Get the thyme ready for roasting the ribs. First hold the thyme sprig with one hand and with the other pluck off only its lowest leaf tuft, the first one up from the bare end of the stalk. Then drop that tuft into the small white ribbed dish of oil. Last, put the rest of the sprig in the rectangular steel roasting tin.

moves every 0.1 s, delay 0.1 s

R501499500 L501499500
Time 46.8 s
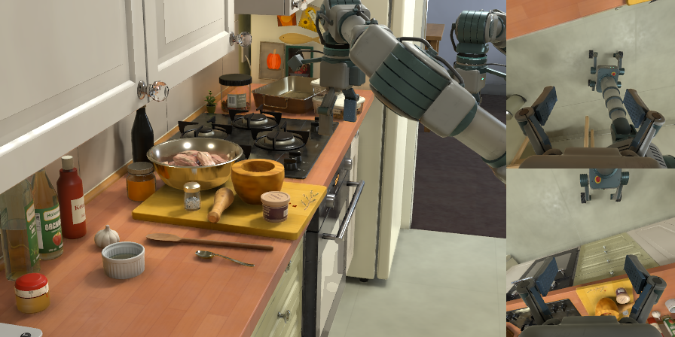C520 R615616650499600500448500415096e660577714 L539604600501600501553499585096e557562523

B503497503
B510489511
R501499501 L501498501 B519479522
B528469532
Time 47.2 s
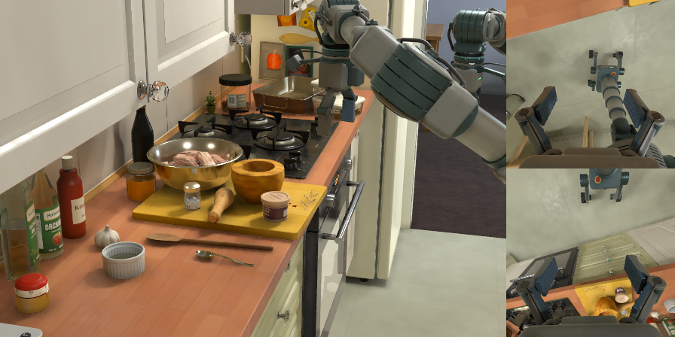C520 R612616652499600501450501413096e655577720 L537604600501600501550498587096e558562526

B536461539
B541457545
B543455547
B542457546
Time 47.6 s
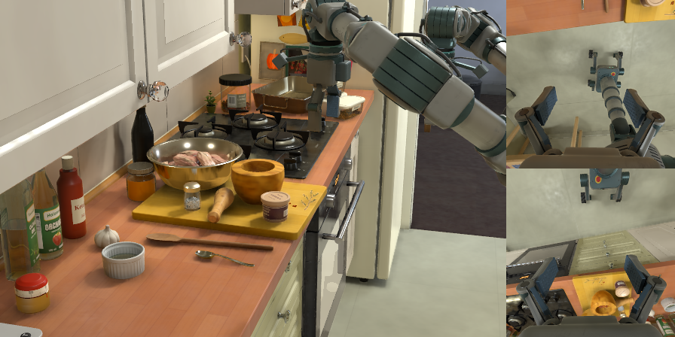C520 R599617673499600500462500408096e633578743 L531603611501600500538499592096e561561538

B539461543
B533467537
B525475528
B516484517
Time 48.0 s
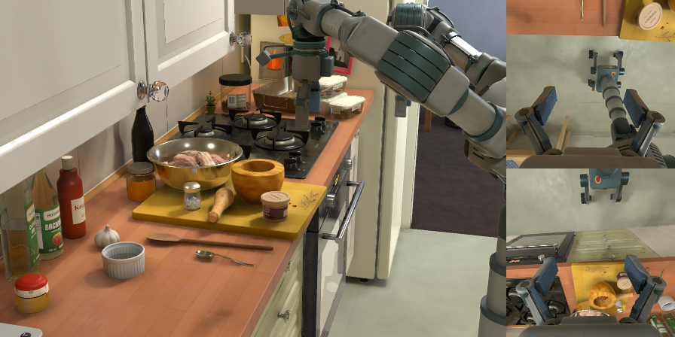C520 R584617686500600500472499404096e610577757 L524604617501600500528500596096e563562545

B507494507
hold
hold
hold
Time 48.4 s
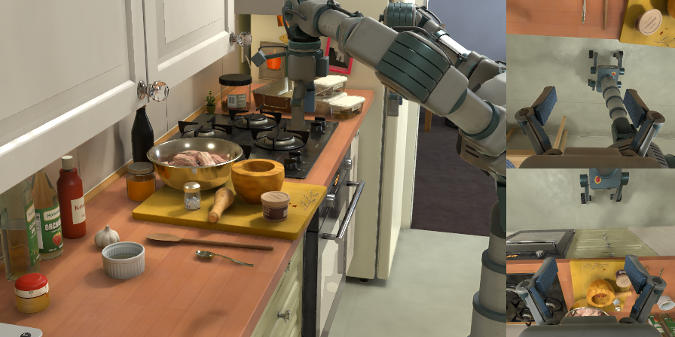C520 R583616685499600500474500404096e606577758 L523603615501600501527499596096e563562545

hold
hold
hold
hold
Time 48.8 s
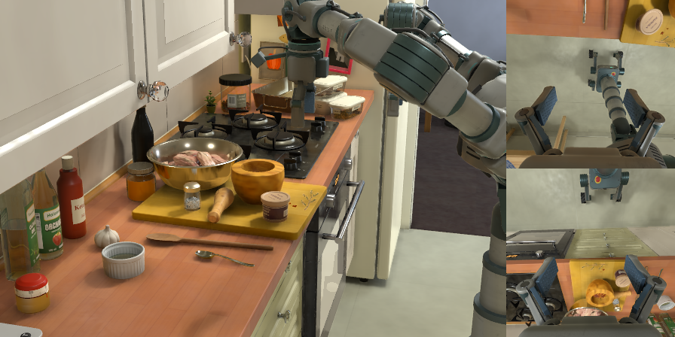C520 R583616685499600500473500404096e608577759 L523604616501600501527499596096e562562547

hold
hold
R498501499500498501460
R495504499499495501460
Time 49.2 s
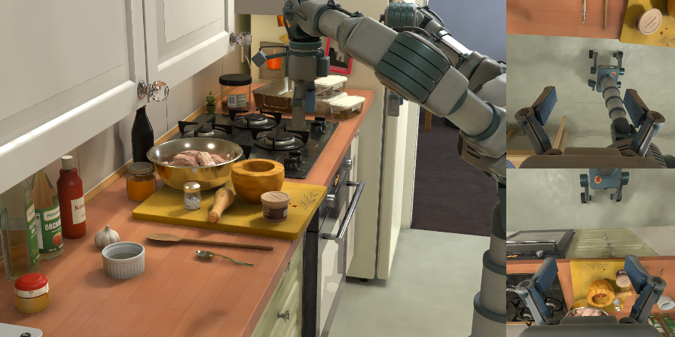C520 R582617685499600500474500403095e607578759 L523604616501600501527499596096e562562547

R491508499499491502460
R488511499499488503460
R484514499498485503467
R481516499498482504500
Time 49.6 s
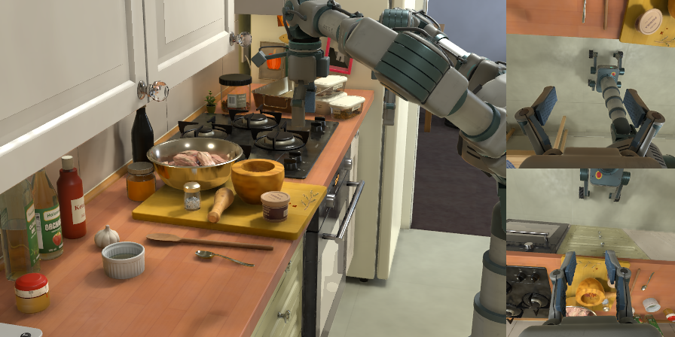C520 R577622685496600498491497400033e605583759 L523604616501600501527499596096e562562547

R480517499498481504500
R480517499498481504500
R480517499498481505500
R480517499498481505500
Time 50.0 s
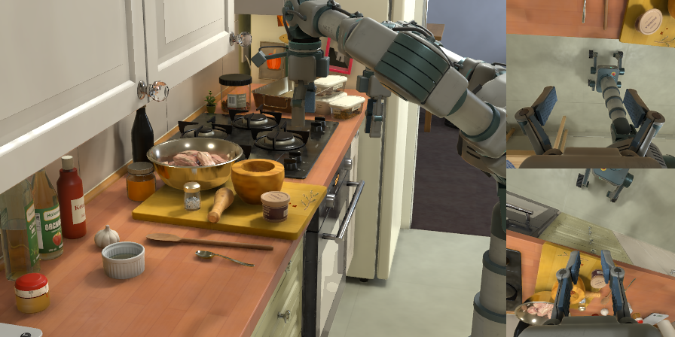C520 R567630685492599493520495402032e602591760 L523604616501600501527499596096e562562547

R480517499497482505500
R480518498497482504500
R480518498498481504500e496514500
R480517499498481505500
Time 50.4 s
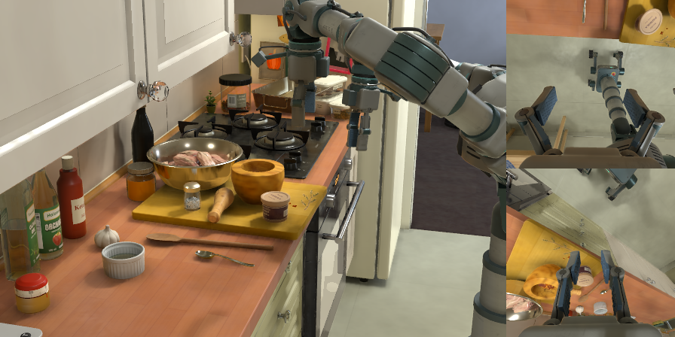C520 R558638684489599487546494412032e600598760 L523604616501600501527499596096e562562547

R481517499498481505500
R481517499498481505500
R480517499498482505500
R480517499497482504500
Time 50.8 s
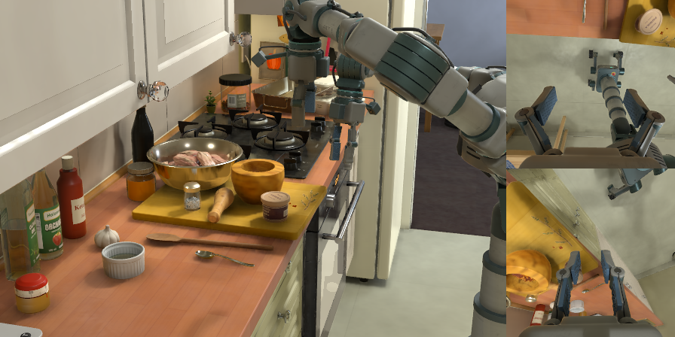C520 R549646684488597481569495428032e598605760 L523604616501600501527499596096e562562547

R480517498497481504500
R480517498498481505500
R480519498498481505500
R479521498498482505500
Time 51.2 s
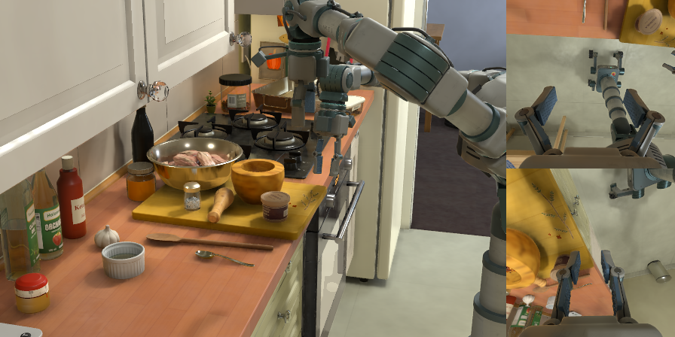C520 R540654683489596474587497451032e596612758 L523604616501600501527499596096e562562547

R479523497498486504500
R480524495499489503500
R486520495500494502500
R492513496e494505493
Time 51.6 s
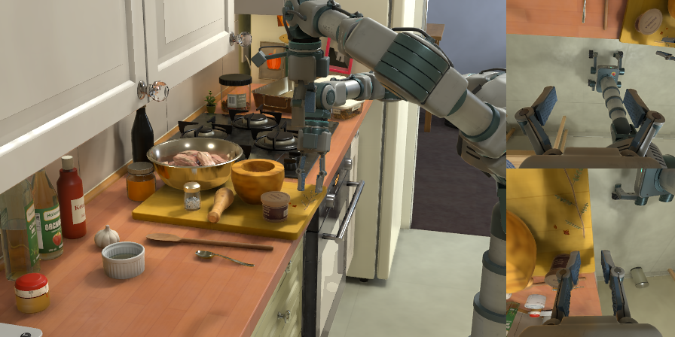C520 R531665681490595471594499466032e592618754 L523604616501600501527499596096e562562547

R497505498e497499497
Re498500498
hold
hold
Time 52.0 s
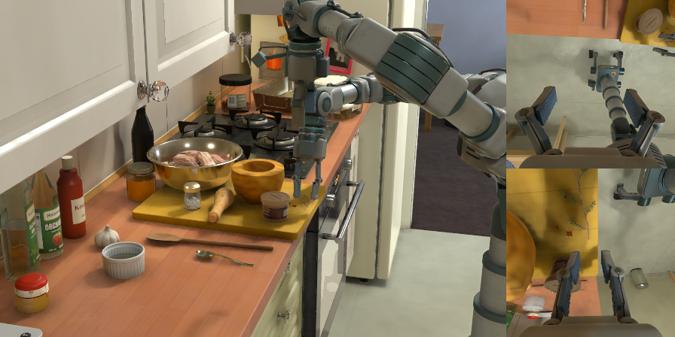C520 R530666681490595471594500466032e591618753 L523604616501600501527499596096e562562547

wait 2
R502498501
R503498501
hold
R502498501
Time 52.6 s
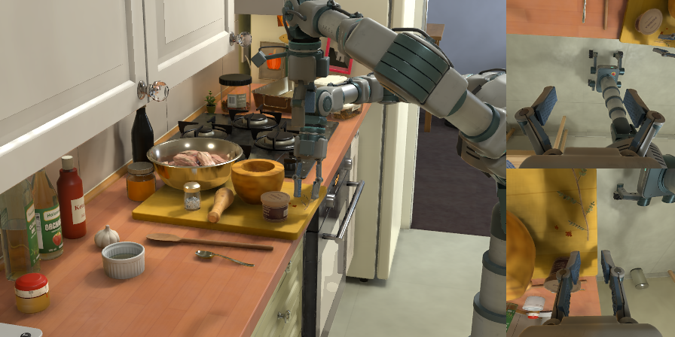C520 R530666681489595471594500466032e592618753 L523604616501600501527499596096e562562547

hold
R501498500
R501499500500500500486
R501501501500501500500
R501502503
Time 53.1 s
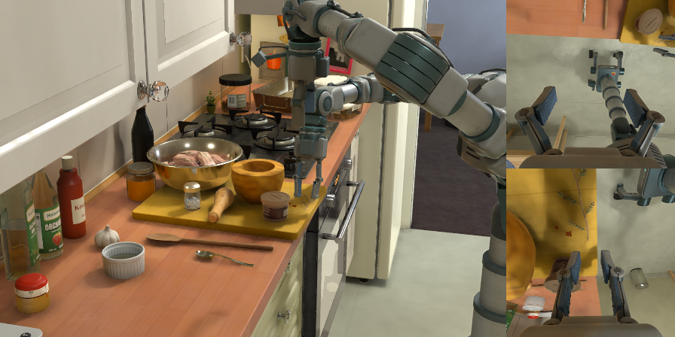C520 R530666681489595471594500466020e592618753 L523604616501600501527499596096e562562547

R501503503500502500500
R501503503500502500500
R502503503500502500500
R502503503500502500500
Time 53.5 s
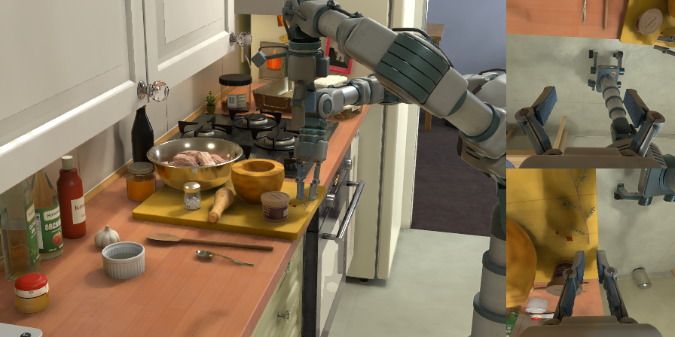C520 R530668682489595472593500463018e592619754 L523604616501600501527499596096e562562547

R502503503500502500500
R501503503499502500500
R501503503499502500500
R501503502500502501500
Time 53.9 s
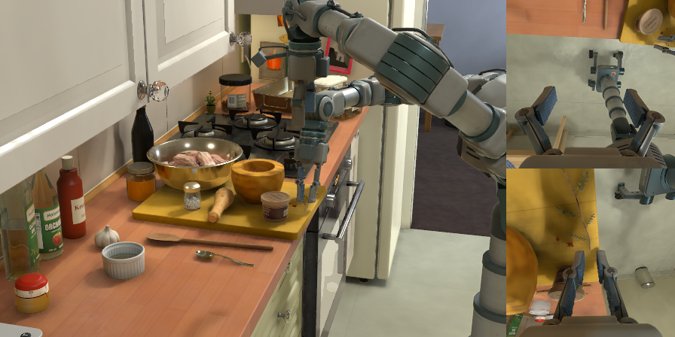C520 R530670683488595471592499460018e593620755 L523604616501600501527499596096e562562547

R501503500
R500503499
R500503498
R500503497
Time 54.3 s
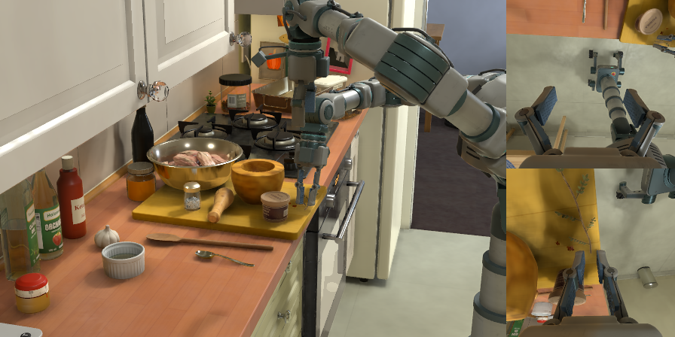C520 R530672683487595472591500459018e593621755 L523604616501600501527499596096e562562547

R500503497
R500503497
R500503497
R500503497
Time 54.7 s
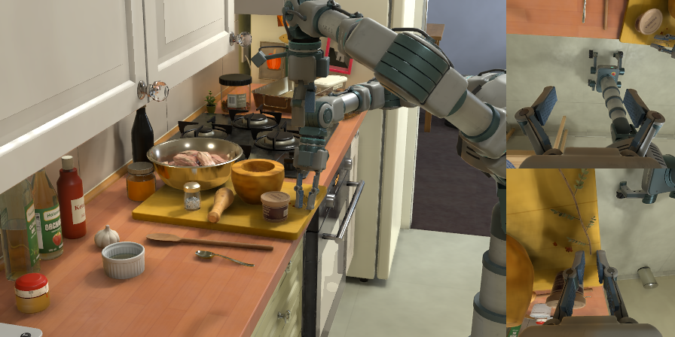C520 R529674682487595472591500459018e592622754 L523604616501600501527499596096e562562547

R501499501
hold
R501499501
hold
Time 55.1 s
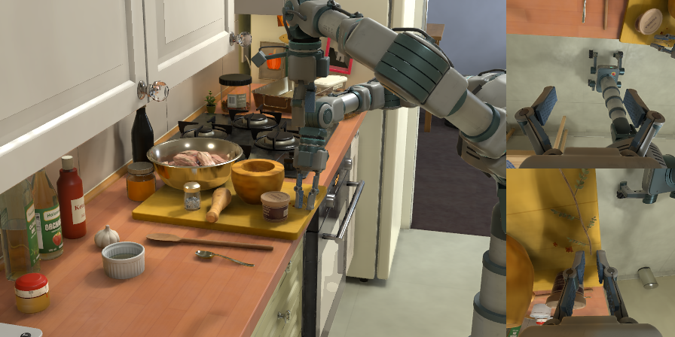C520 R529674682487595472591500459018e592622754 L523604616501600501527499596096e562562547

hold
hold
R501500500
R501501500500500500482
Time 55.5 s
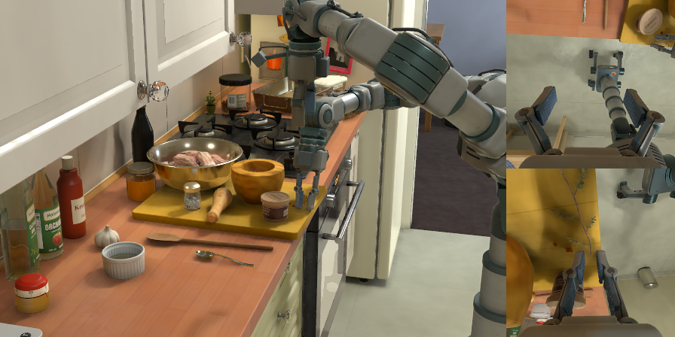C520 R529674682487595472591500459018e593622754 L523604616501600501527499596096e562562547

hold
hold
hold
R502500500
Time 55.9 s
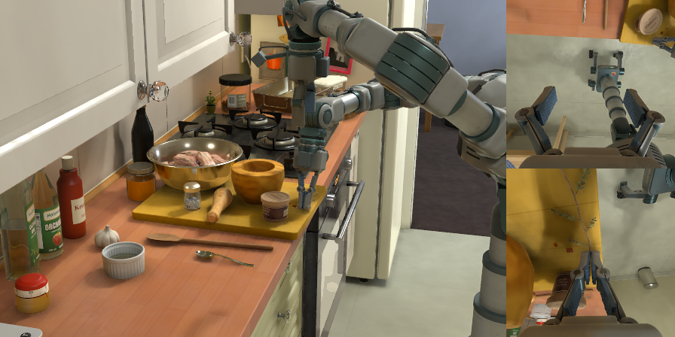C520 R529674682487595472591501459001e592622754 L523604616501600501527499596096e562562547

hold
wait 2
R503500501500498499500
R505500502500496499500
R507499505500493500500
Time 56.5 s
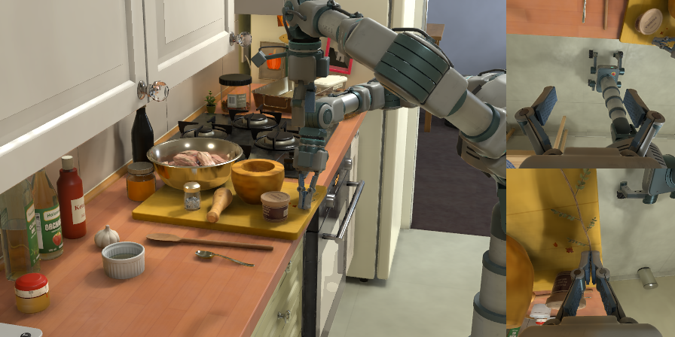C520 R530674682488595471592500461001e593622754 L523604616501600501527499596096e562562547

R510499507500489500500
R512498509499485500500
R513497510500483500500
R513497510500482500500
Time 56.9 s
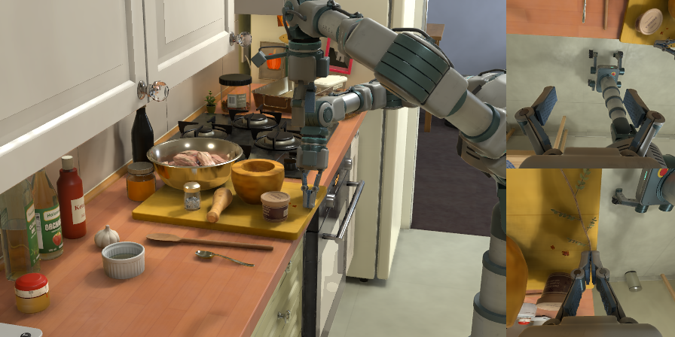C520 R533674685493595469598500478001e596623757 L523604615501600501527499596096e562562547

R513497508500482499500
R513498507500482499500
R513498506500482500500
R512498505500482500500
